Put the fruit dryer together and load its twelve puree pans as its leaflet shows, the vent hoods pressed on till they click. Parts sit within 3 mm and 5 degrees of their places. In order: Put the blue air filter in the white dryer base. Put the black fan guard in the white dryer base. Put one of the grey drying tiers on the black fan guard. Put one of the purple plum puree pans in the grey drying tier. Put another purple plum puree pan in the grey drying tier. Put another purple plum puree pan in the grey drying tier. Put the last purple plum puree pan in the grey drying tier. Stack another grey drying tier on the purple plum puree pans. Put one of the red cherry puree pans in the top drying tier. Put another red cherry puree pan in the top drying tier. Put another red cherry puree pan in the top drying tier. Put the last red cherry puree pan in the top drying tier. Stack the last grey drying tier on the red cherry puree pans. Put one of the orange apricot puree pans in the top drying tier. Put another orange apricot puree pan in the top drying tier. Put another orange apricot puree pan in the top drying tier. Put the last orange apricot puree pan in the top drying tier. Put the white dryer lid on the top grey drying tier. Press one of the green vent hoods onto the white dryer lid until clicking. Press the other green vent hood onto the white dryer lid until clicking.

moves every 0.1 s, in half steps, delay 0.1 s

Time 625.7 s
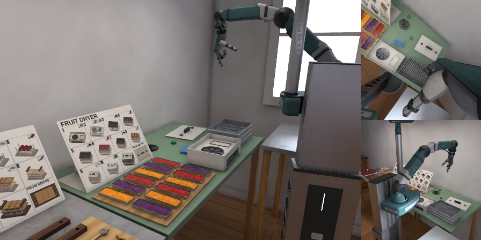C515 R569510633557568454447573542071t515488623i516606624m506543575e627461591

hold
hold
R500502502t500501500i500499500 B500500500
R494510497502498502500t500511501i500489501
R489520493504498504500t500515501i500488501
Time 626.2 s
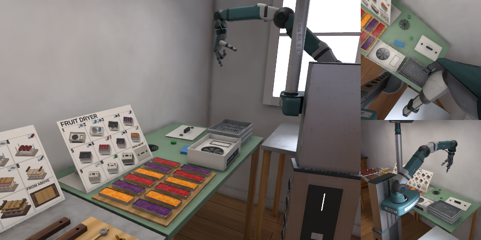C515 R569510632557568455447573542071t515488623i516605624m506543575e627461591

R479538490505496507500t500515501i500486501
R471554489507494511500t500511501i500489501m500500499
R459572486511492513500t500504500i500495500m500501500
R454582480512490517500t500512500i500489500m500500499
R450590475512488517500t500499500i500501500m500500501
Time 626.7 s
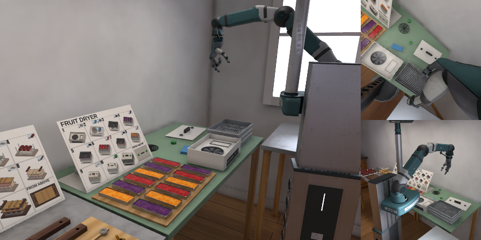C515 R561524629554575462439566544043t515507625i516586626m506544574e626460588

R448592475512488519500
R448594475512490519500
R448594473512490519500
R451594471512490519500
R449594469512490521500m500500499
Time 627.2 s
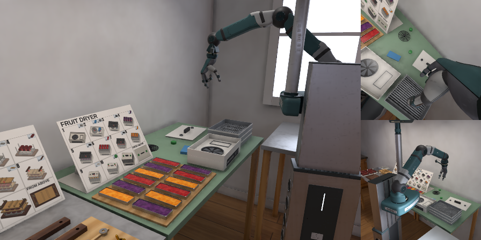C515 R548548623545586475425551542044t515506625i516587626m506543575e622461585

R449594467512490521500
R449594465512488521500
R451594465510488521500
R451592463510490521500
R451592461510490521500
